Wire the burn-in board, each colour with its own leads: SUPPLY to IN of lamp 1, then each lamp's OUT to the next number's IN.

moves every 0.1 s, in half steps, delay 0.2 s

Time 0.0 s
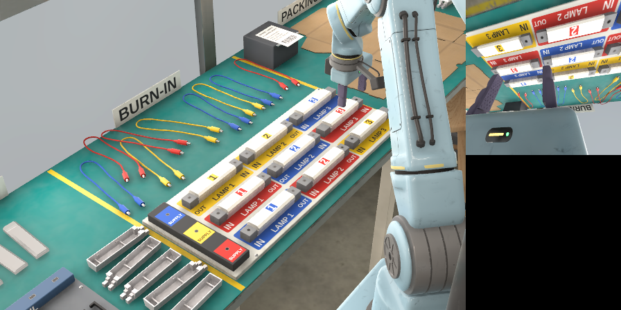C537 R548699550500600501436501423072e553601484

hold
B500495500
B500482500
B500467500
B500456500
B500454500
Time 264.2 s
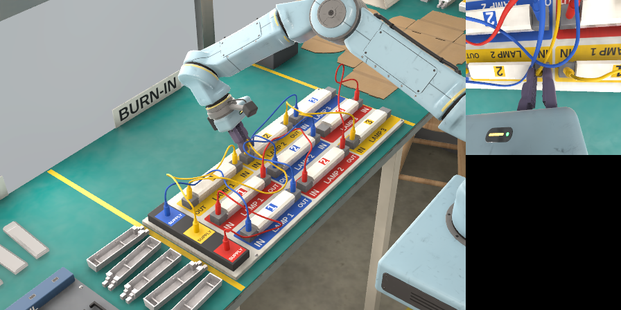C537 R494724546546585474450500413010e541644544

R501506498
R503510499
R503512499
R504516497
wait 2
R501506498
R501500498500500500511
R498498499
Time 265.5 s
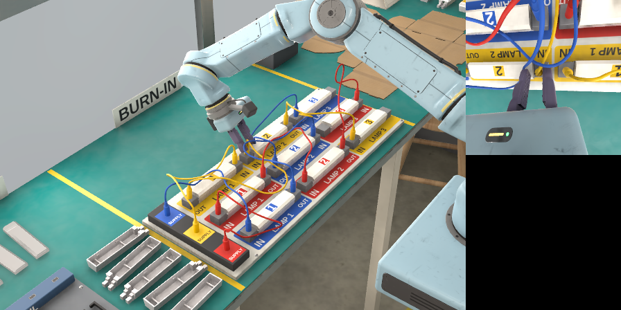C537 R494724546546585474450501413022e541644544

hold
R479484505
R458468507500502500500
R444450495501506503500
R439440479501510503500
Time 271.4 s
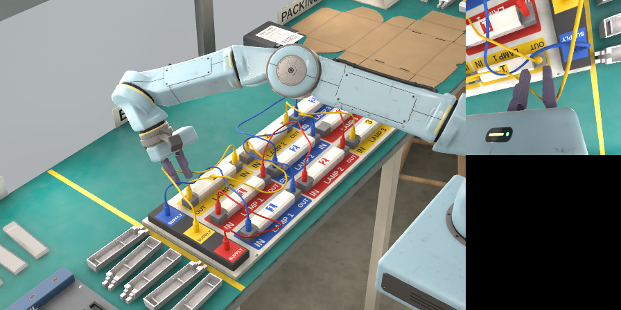C537 R458717512537586464431500428021e518659518

R520444560509504509500e534448538
R525464577509504509500e538458547
R530474586509504509500e538462547
R530474586510506507500e539468541
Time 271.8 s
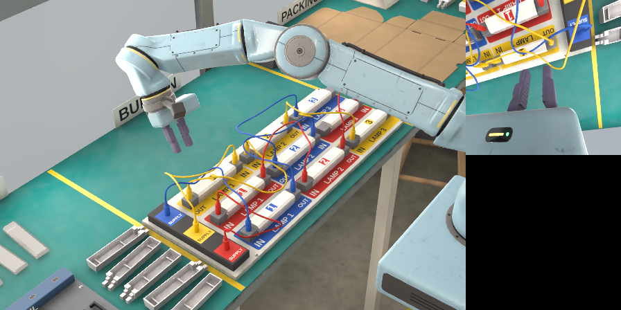C537 R460704523531590469429500430021e522650521

R528476585510506507500
R529476587511506510540
R530476586511506510540
R529474583510506507540
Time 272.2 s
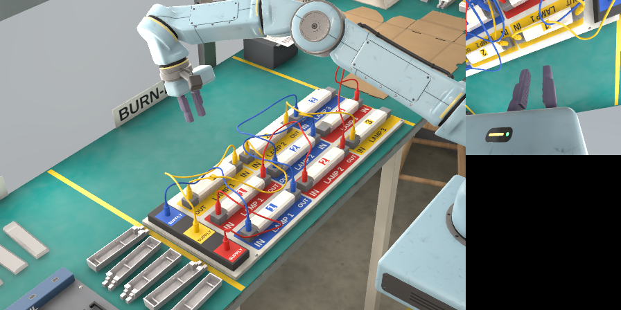C537 R467698545523594475426500433021e532642532

R523480568508504506540
R516486551506502505532
R510492528
hold
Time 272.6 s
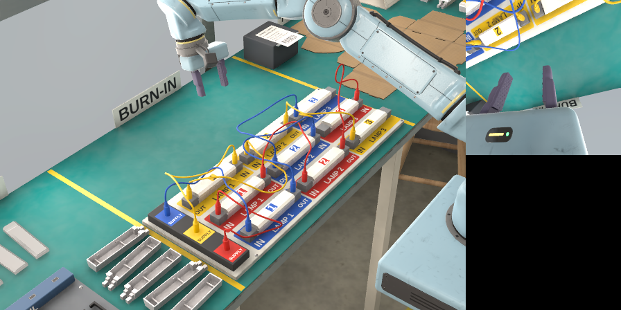C537 R472693559517596479424500435061e537639537

R500500500
hold
hold
hold
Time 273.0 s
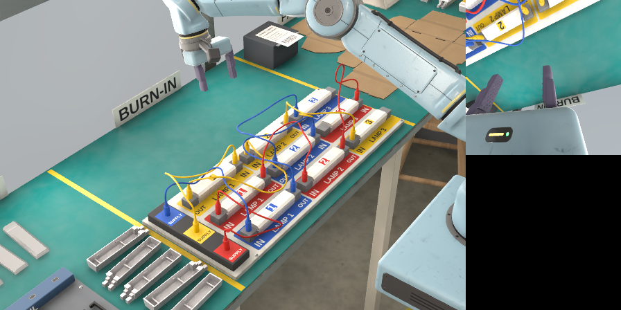C537 R473693561517597480424500435072e538639538

hold
hold
hold
hold
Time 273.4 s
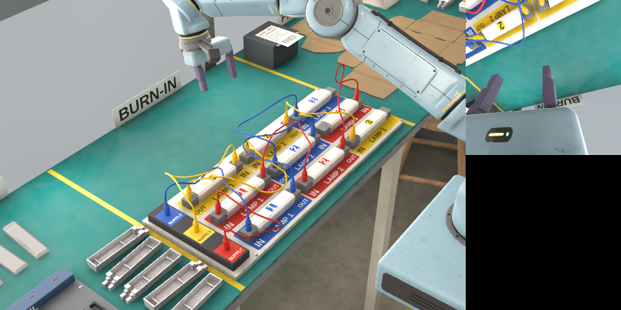C537 R473693561517597480424500435072e538639538

hold
hold
hold
hold
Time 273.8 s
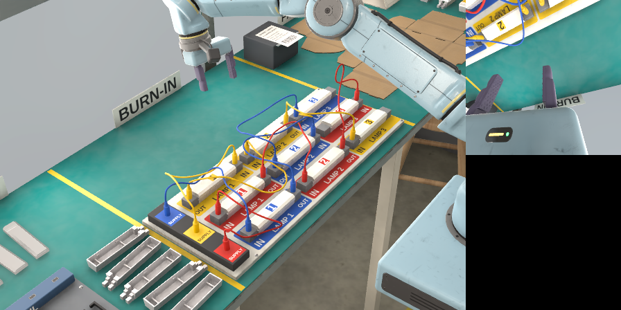C537 R473693561517597480424500435072e538639538

done
